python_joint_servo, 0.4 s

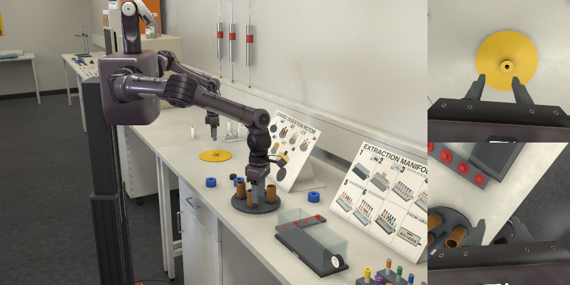R joints 98 40 -124 76 -63 13 -31, 556 -302 143, 0 0 -100, -37 -93 0, 53. L joints 94 95 -121 102 -64 -6 -70, 321 502 104, 0 0 -100, 24 -97 0, 52. Torso joints 925. Base. Camera 539 -1672 810, -10 94 -32, 100 9 -2
right.servo_j([1.710, 0.697, -2.168, 1.322, -1.101, 0.225, -0.547])
right.gripper.move(0.053)
left.servo_j([1.645, 1.658, -2.105, 1.777, -1.119, -0.100, -1.228])
left.gripper.move(0.052)
torso.move(0.925)
base.move(0.000, 0.000, 0.000)

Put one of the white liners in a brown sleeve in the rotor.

right.servo_j([1.705, 0.694, -2.169, 1.316, -1.097, 0.225, -0.548])
left.servo_j([1.646, 1.773, -2.089, 1.556, -1.123, -0.011, -1.444])
torso.move(0.927)
